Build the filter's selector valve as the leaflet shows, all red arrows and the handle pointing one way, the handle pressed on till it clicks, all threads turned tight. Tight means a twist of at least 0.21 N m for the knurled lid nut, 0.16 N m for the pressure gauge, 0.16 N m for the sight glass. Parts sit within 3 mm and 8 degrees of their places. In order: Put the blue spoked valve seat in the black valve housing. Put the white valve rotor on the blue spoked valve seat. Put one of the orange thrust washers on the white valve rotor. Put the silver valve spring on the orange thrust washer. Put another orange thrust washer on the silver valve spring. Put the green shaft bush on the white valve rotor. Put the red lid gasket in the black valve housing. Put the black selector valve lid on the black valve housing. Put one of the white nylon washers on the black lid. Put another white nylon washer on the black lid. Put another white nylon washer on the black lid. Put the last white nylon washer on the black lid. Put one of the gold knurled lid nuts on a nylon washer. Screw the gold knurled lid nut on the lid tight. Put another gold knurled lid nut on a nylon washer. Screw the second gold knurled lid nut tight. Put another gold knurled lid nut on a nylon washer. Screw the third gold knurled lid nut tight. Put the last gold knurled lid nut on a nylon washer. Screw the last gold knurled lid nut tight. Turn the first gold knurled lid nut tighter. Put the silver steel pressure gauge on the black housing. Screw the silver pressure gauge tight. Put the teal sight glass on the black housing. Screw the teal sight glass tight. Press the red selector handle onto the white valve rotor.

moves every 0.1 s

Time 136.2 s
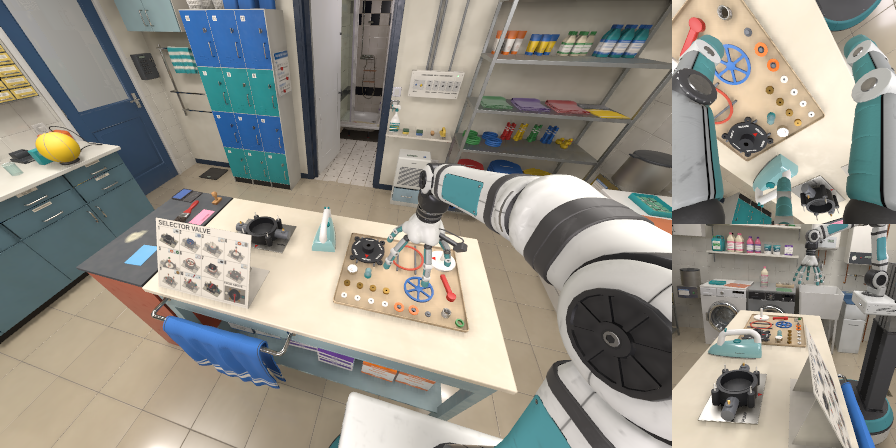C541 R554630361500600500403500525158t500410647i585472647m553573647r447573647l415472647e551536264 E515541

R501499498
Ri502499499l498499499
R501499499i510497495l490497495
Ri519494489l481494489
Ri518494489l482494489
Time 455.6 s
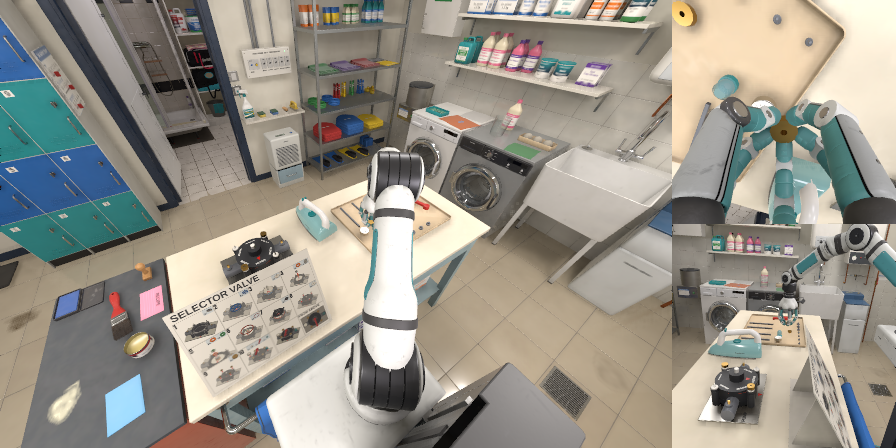C545 R533680435501600499403501477021t500481645i517494646m511515645r489515646l483495645e526565348 E467544

R458492481499481500500
R458493481499481500500
R458493482500481501500
R458493482500481501500
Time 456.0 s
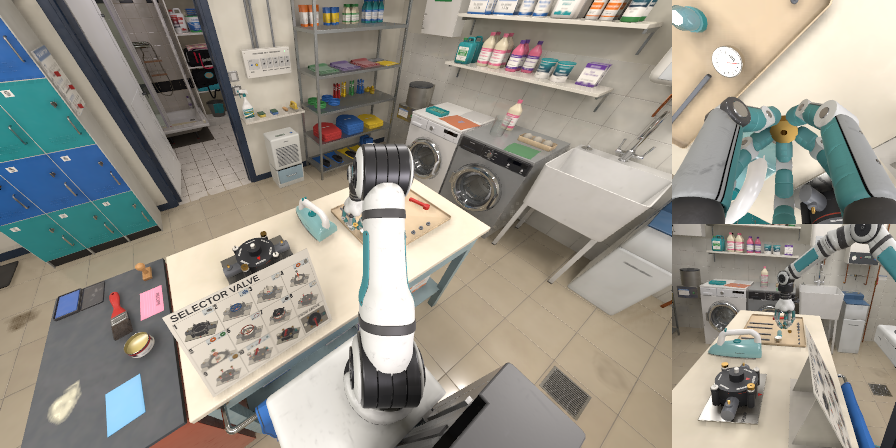C545 R515678427501600499413501451021t500481645i517494646m511515645r489515646l483495645e518559342 E467544

R458494483500481500500
R457494484500481500500
R457495485500481500500
R457495486500481501500
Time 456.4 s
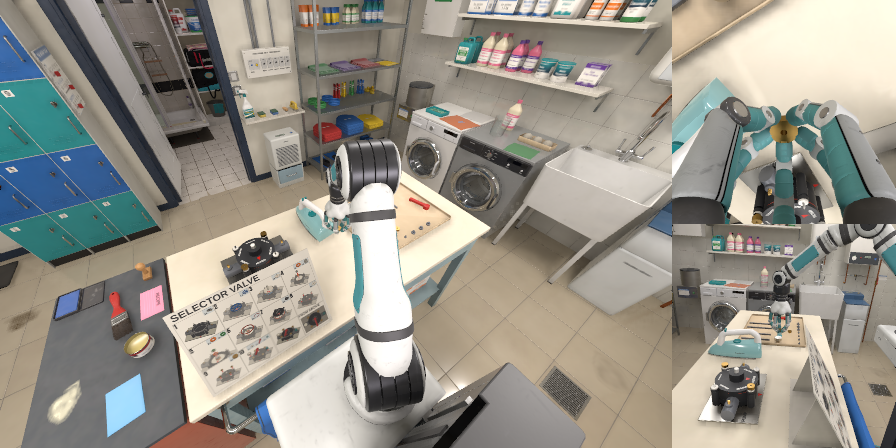C545 R496675421502600500431501428021t500481645i517494646m511515645r489515646l483495645e510555338 E467544

R456495487499481501500
R456495488499481500500
R456496489500481500500
R456496490500481501500
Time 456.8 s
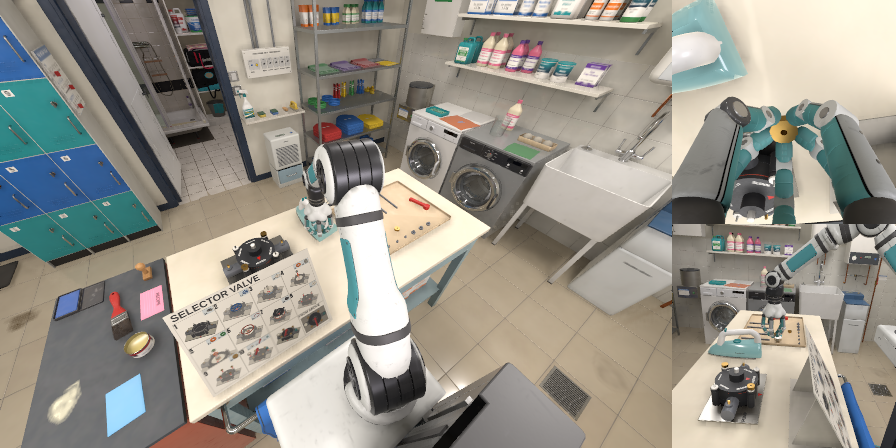C545 R477674416502600500454500411021t500481645i517494646m511515645r489515646l483495645e503555335 E467544

R456496491500481501500
R456497491500481500500
R456498492500481500500
R455498494500481501500
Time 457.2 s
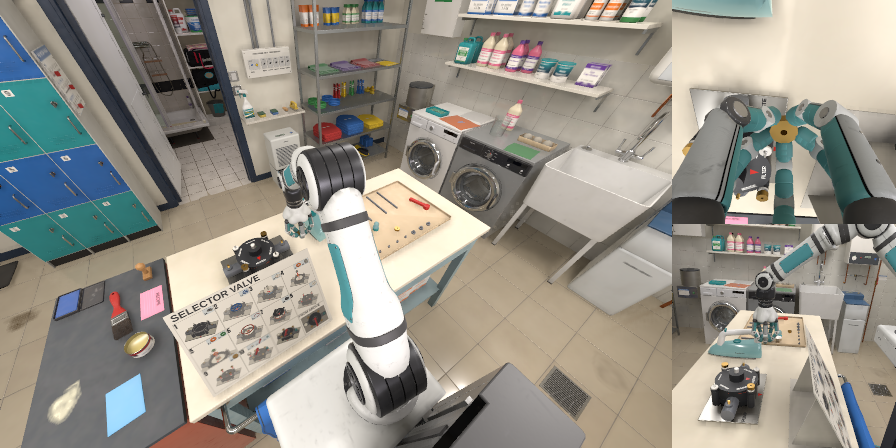C545 R458673412502600500481500402021t500481645i517494646m511515645r489515646l483495645e495556334 E467544

R455497495500481501500
R456498495500481501500i479507486m491483489r511480486l517505490
R456498497500481501500
R455499498500481500500
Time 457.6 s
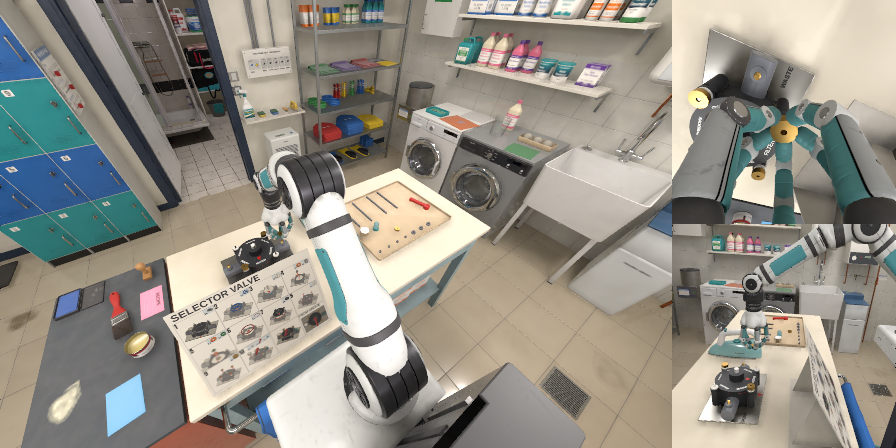C545 R438673410501600500510500400021t500481646i517494646m511515645r489515646l483494645e486561334 E467544

R455499498500481500500
R455499498500481501500
R455500498500481501500
R453501498500481501500
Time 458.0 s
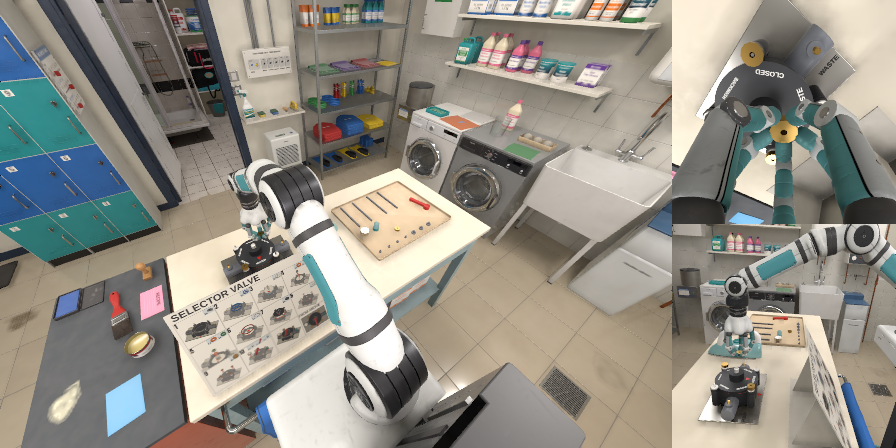C545 R418673409501600500538500407021t500481646i517494646m511515645r489515646l483494645e476569336 E467544

R450502498500484501500
R448504499500488500500
R452509499500491500500
R460515499500494501500
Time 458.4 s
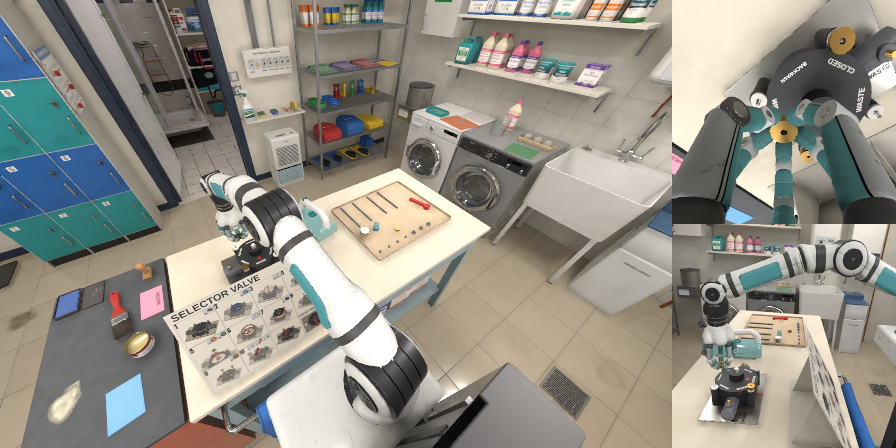C545 R396675409502600500555499417021t500481646i517494646m511515645r489515646l483494645e464586338 E467544

R475519499501497501500
R490521499
R500516499
R502507500500500501500
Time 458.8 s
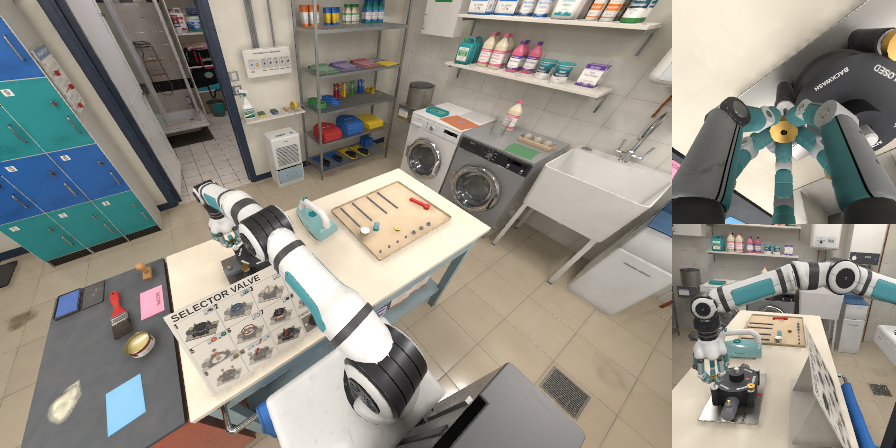C545 R389684408502600501557500418021t500481646i517494646m511515645r489515646l483494645e460596339 E467544

Rt500517490m492483489r512480485l516507490
hold
R502499499
hold
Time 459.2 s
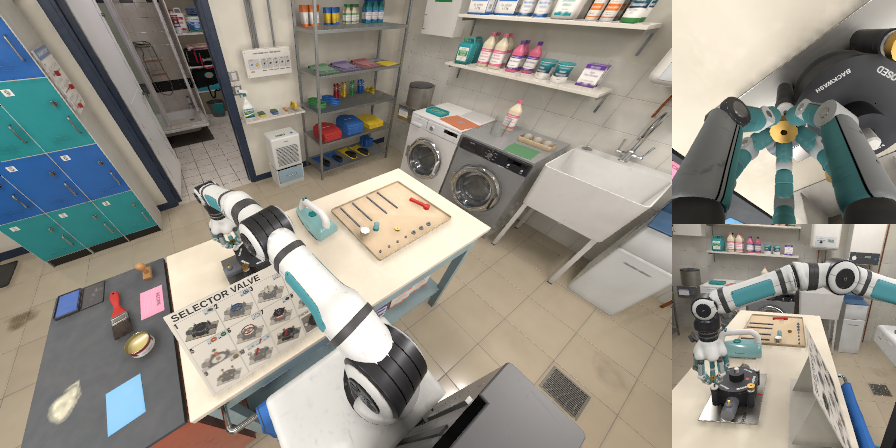C545 R389684409501600501558500418021t500481645i517494646m511515645r489515645l482495645e460596339 E467544

hold
Ri479508486r511479485l517505490
hold
R503499500
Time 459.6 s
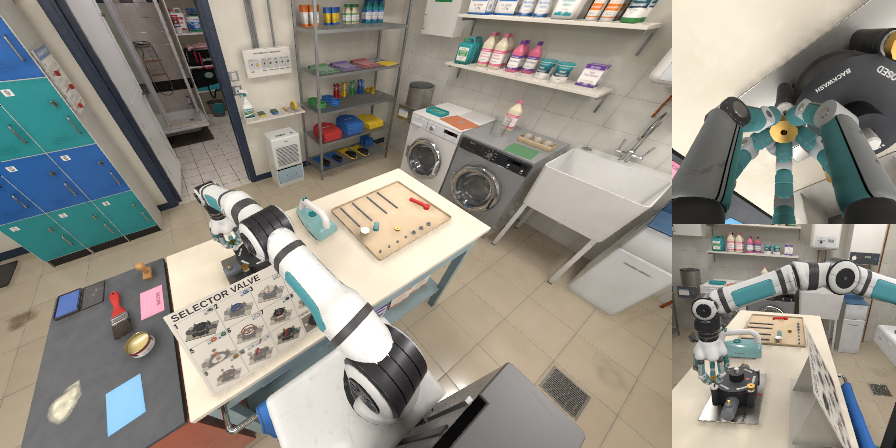C545 R389684408501600501558500418021t500481646i517494646m511515645r489515645l483495645e460596339 E467544

hold
R503498500
hold
hold
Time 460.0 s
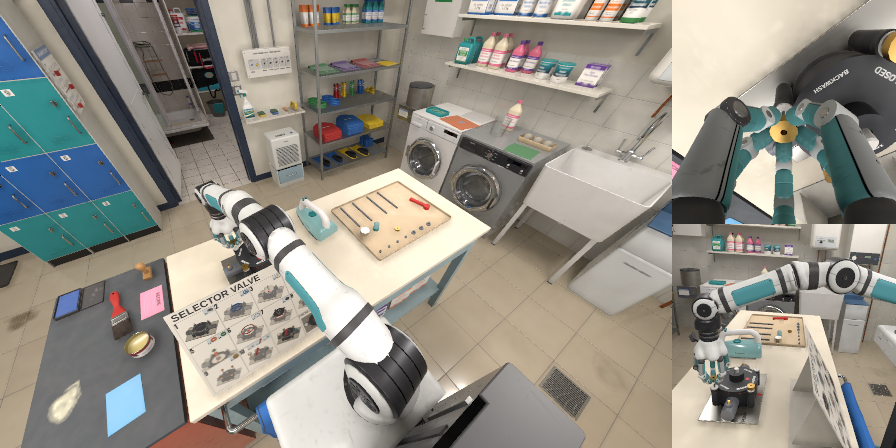C545 R390684409501600501558500418021t500481646i517494646m511515645r489515645l483494645e460596339 E467544

R502502499
R503506499
R503508499
R502507500
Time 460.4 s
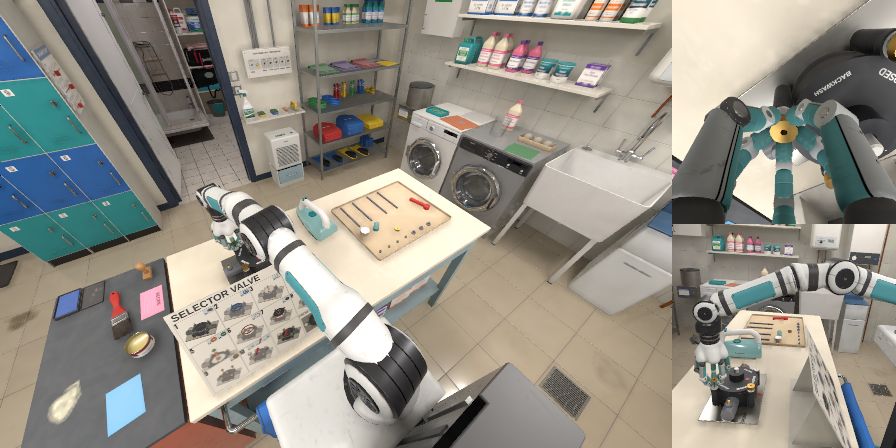C545 R390687409501600501558500418021t500481646i517494646m511515645r489515645l483494645e460596339 E467544

R501506500
R501506500
R502504499
hold
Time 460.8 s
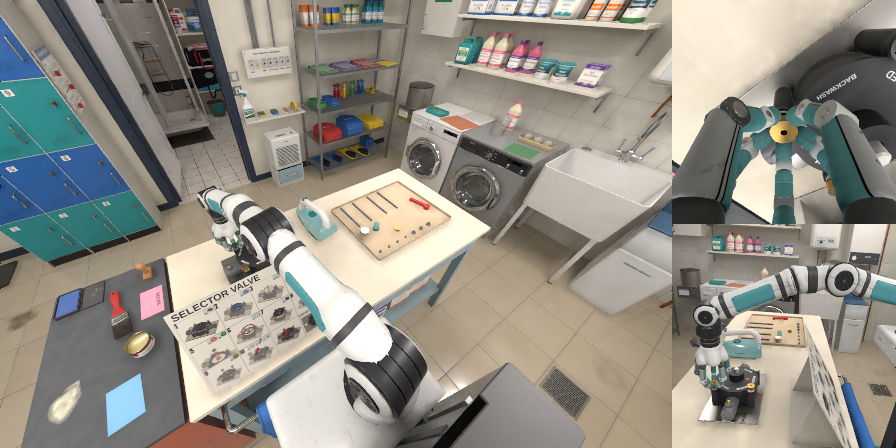C544 R390689409501600501558500418021t500481645i517494646m511515645r489515645l482495645e460598340 E467544

hold
R502500500500522500500t500518489i479508486m491483489r511478484
R502500500500544500500
R502500500500552500500
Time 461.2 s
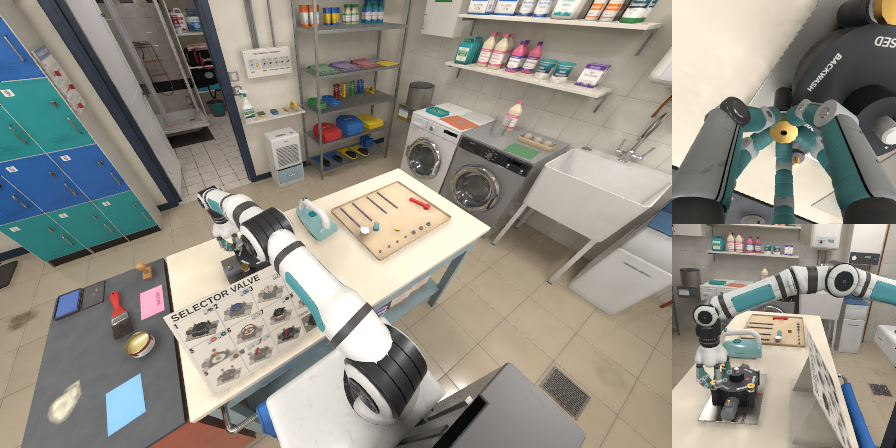C544 R390689409501600501520500402021t500481645i517494646m511515645r489515645l482495645e460598340 E467544

R502500500500553500500
R502500500500554500500i478509486m490483489r512477484l518505490
R502500499500554500500
R502500499500554500500
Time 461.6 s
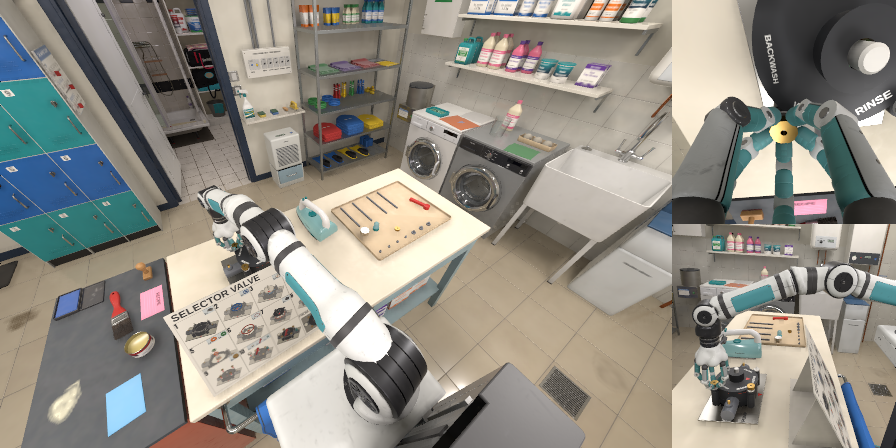C545 R390689409501600500445500416021t500481645i517494646m511515645r489515645l482495645e460599340 E467544

R502500499500554500500
R502501499500554500500
R502501499500554501500
R502500499500554501500
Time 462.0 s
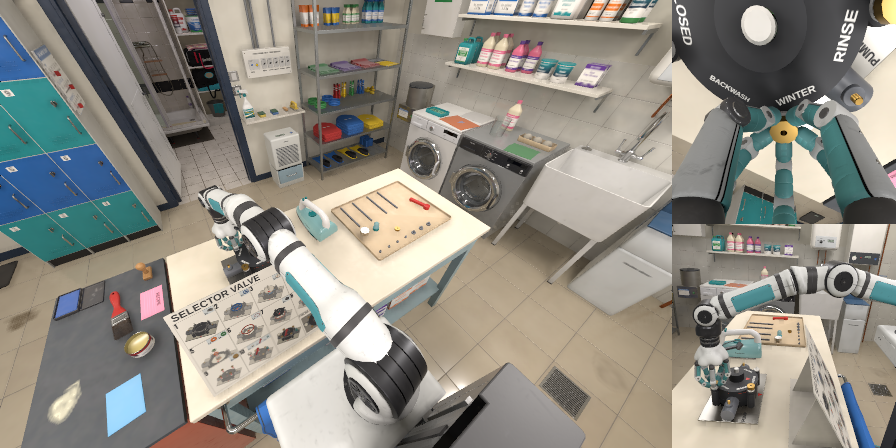C545 R390689409500600499402500481021t500481645i517494646m511515645r489515645l482495645e460598340 E467544

R502500499500554500500
R501501499499553500500
R501500499500553500500
R501500500500554500500
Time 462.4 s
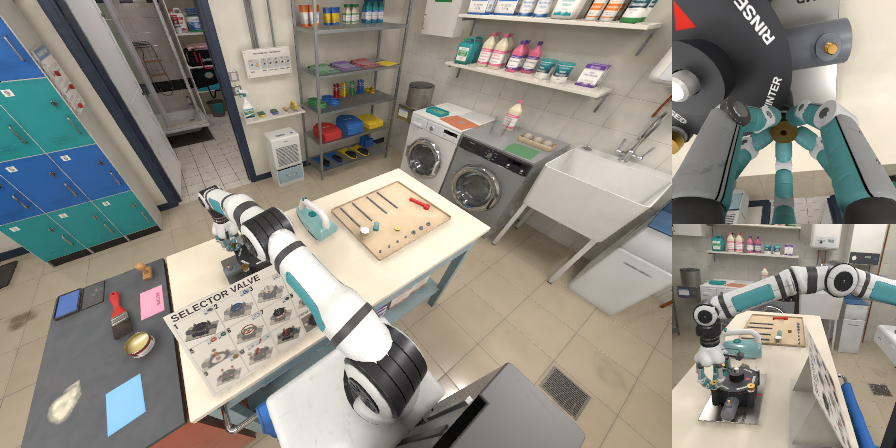C545 R390689408500600499417500556021t500481645i516494646m510515645r489515645l482494645e460598340 E467544

R501500500500554501500
R502500500500554501500
R501500499500553500500
R501500500500553500500
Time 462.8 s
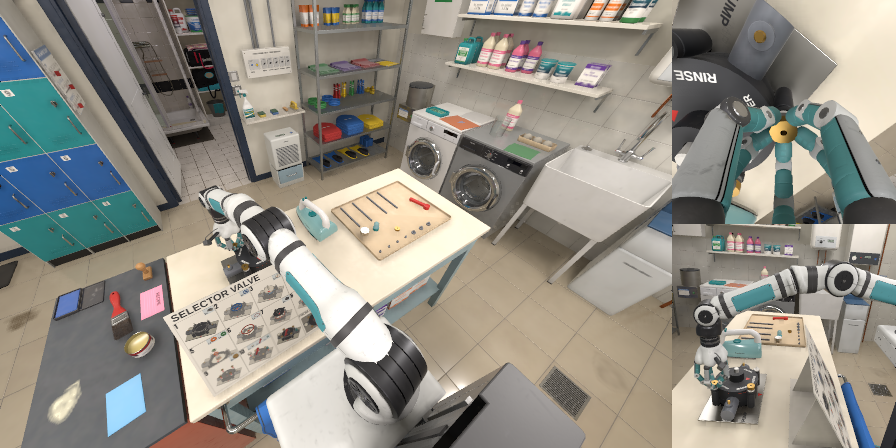C545 R390689409500600500482500598021t500481645i516494646m510515645r489515645l482494645e460598340 E467544

R501500500500553501500i479508486m492483489r511477484l517505490
R502500500500553501500
R501500500500553500500
R501500500500554500500
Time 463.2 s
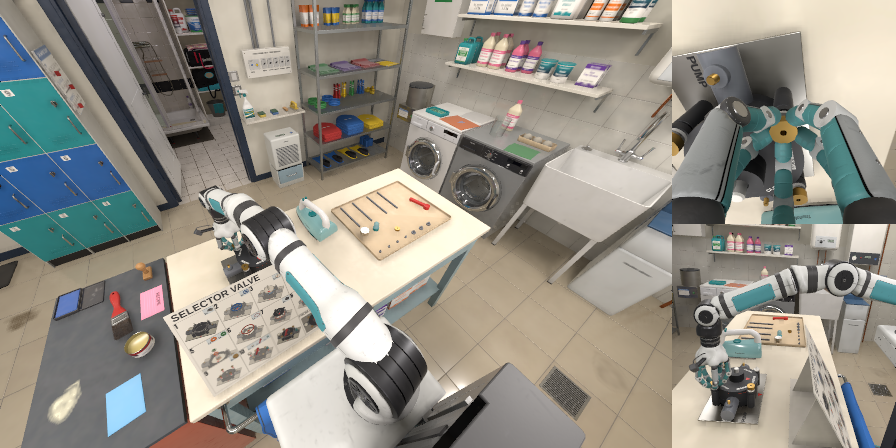C544 R390690409499600500557500582021t500481645i516494645m510515645r488515645l482494645e460597340 E467544

R501500500501554500500
R501500500501553500500
R501500500500553501500
R502500500500553501500
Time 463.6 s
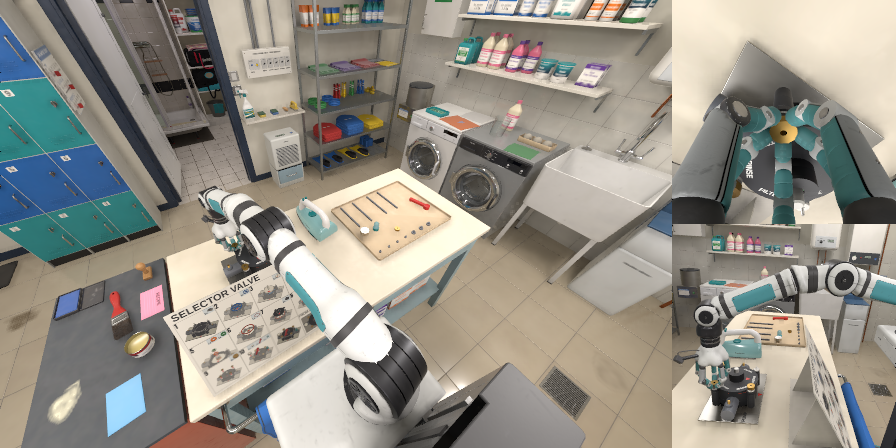C544 R390690409500600501599500517021t500481645i516494646m510515645r488515645l482494645e460597340 E467544

R502500500500553500500
R501500500500553500500
R501500500501550500500
R501500500501532500500
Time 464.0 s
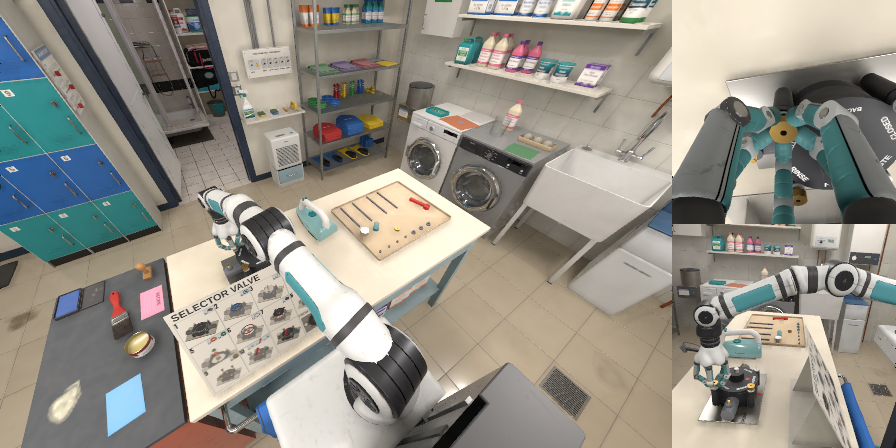C544 R390690409501600501585500447021t500481645i516494646m510515645r488515645l482494645e460598340 E467544

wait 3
Rt500509495i489504494m496491496r507488493l509503496
Rt500499500i499500500m500499500r500499500l501500500
R502500500500499500500i501500500m501500500r499500500l499500500
Rt500499500m500500499r499500500
R502501500500498500500i500500499m501500499r500500499l499500499
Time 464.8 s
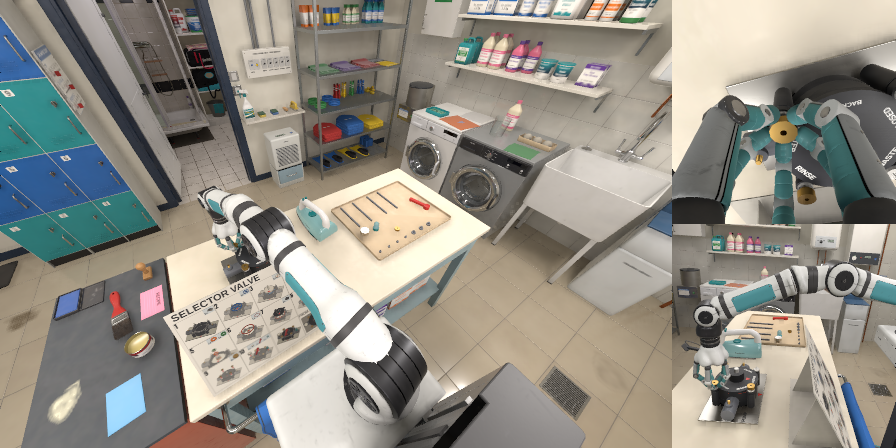C544 R390690409501600501582500443025t500480646i518494646m511517645r487517646l480494646e460598340 E467544

R501500499500497500500t500499499i501500499m501501499r500500499
R501499499500495500500t500495500i505498500m503504500r497504499l496498500
R502498499500490500500t500493500i509497500m505505501r496505500l494498501
R502498500500474500500t500495501i508497501m504505501r497505501
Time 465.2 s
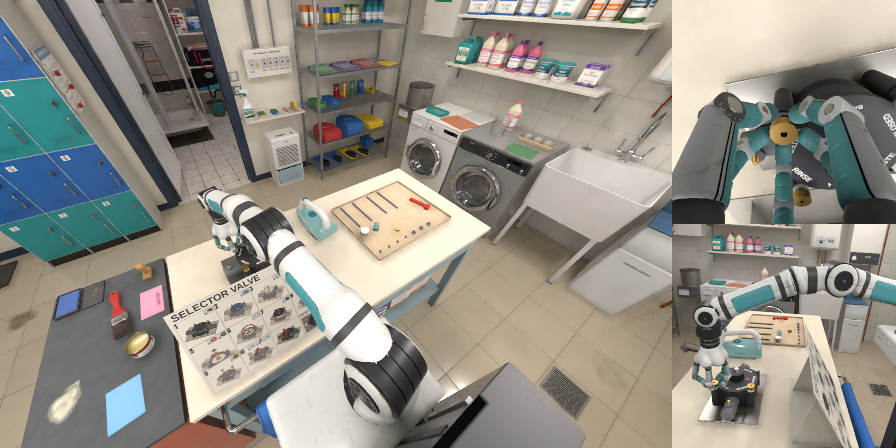C545 R390690409501600501587500451032t500475645i522493646m514520645r485519645l477493645e460598340 E467544

R501498500500457501500i505499501m502502501
R501498499500449501500t500499501i501500501m501501501r500501501
R502498499500448500500
R502499499500447500500
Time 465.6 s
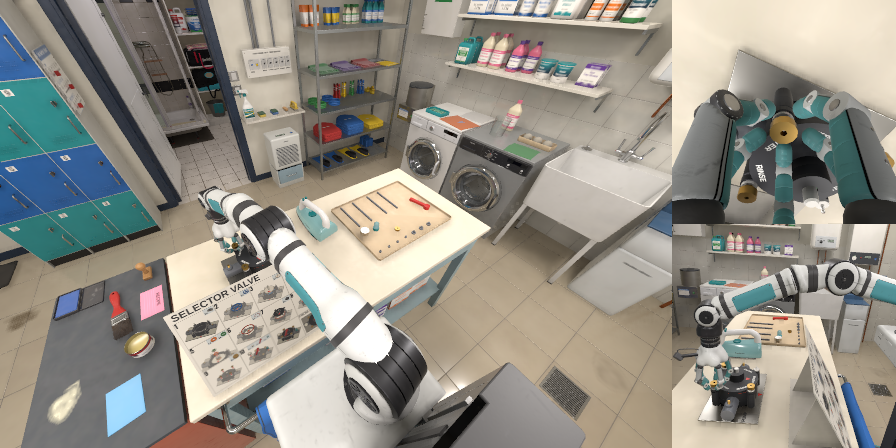C545 R390690409500600501598500518039t500473646i526492647m516522646r484522647l474492646e460597340 E467544

R502499499500447500500l500500501
R502498499500448500500
R502498499500448500500
R502498499500447500500
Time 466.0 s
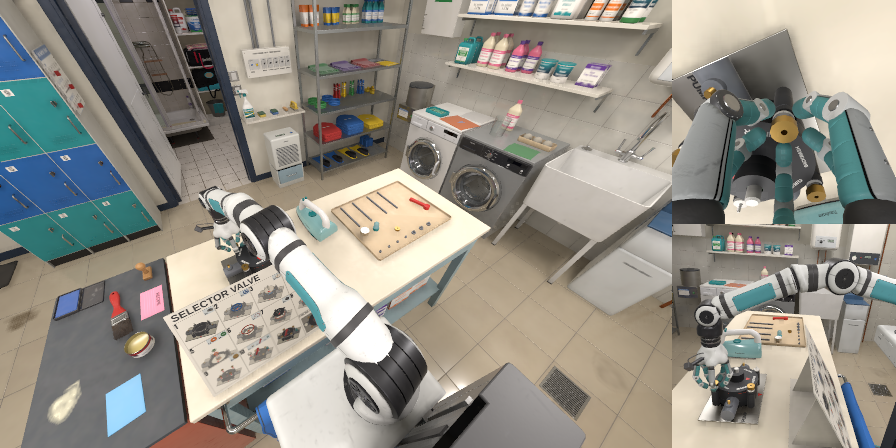C545 R390690408499600501557500582039t500472647i526492647m516522647r484522647l474492647e460596340 E467544

R502498500500447500500
R502499500500448500500
R502499500500448500500
R502499499500447500500
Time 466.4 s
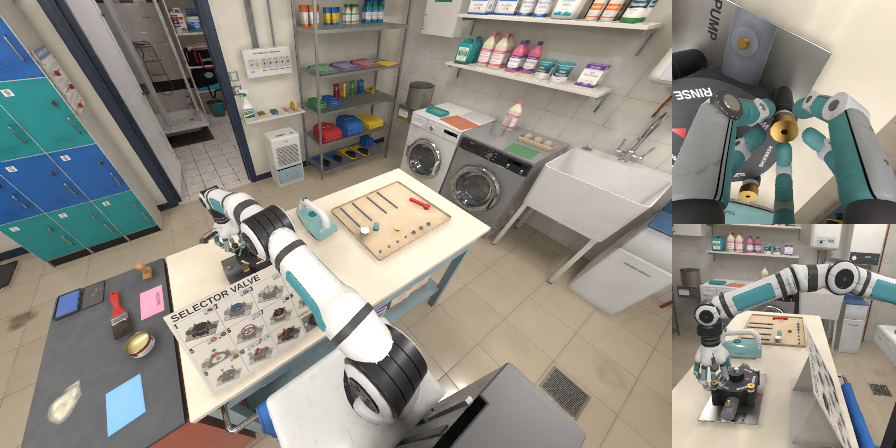C545 R390689408499600500483500599039t500472647i526492647m516522647r484522647l474492647e461596340 E467544

R502499499500447500500
R502499500500448500500
R501499500500448500500
R501499500500447500500
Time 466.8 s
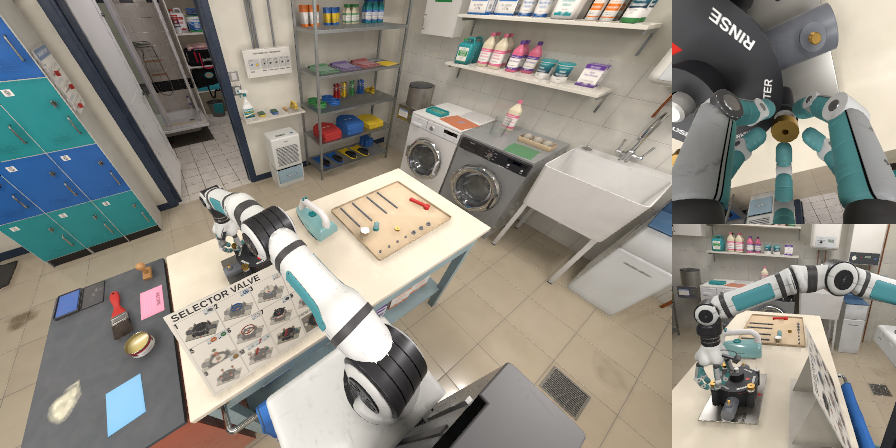C545 R390689409499600499418500558039t500472647i526492647m516522647r484522647l474492647e461597340 E467544

R502499499500447500500
R502498500500447500500
R502498500500448500500
R501499500500448500500
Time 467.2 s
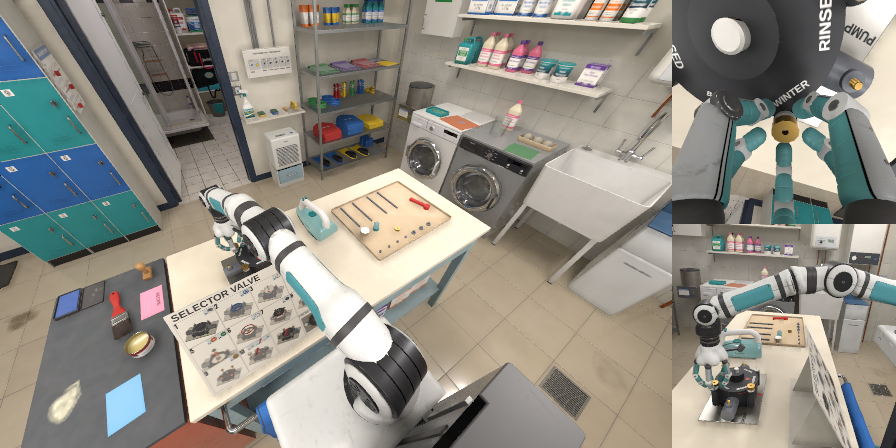C545 R390689409500600499401500483039t500472647i526492647m516522647r484522647l474492647e460599340 E467544

R501499500500447500500
R501499499500447500500
R502499499500448500500
R502499499501448500500
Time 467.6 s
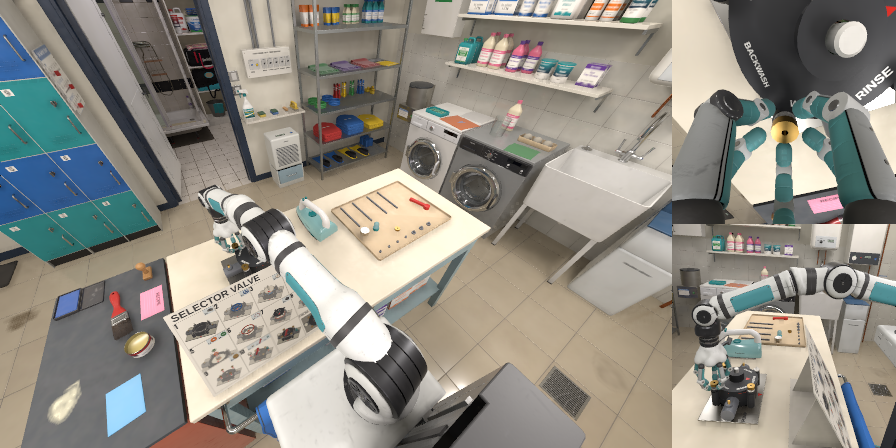C545 R390689409501600499442500418039t500472647i526492647m516522647r484522647l474492647e460599340 E467544

R501499500500447500500
R501498499500447500500
R501499500500448500500
R501498499500448500500
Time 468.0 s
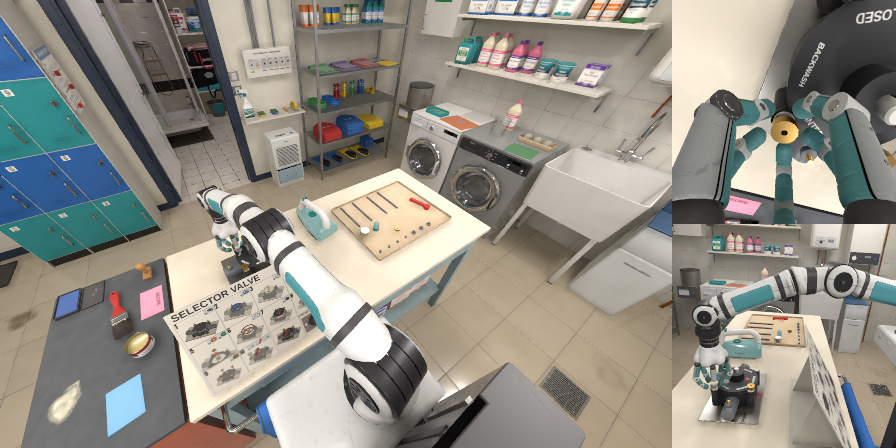C545 R390689409502600500507500400039t500472647i526492647m516522647r484522647l474492647e460599340 E467544

R501499499500451501500
R502499499500469501500
R502498500500489500500
hold
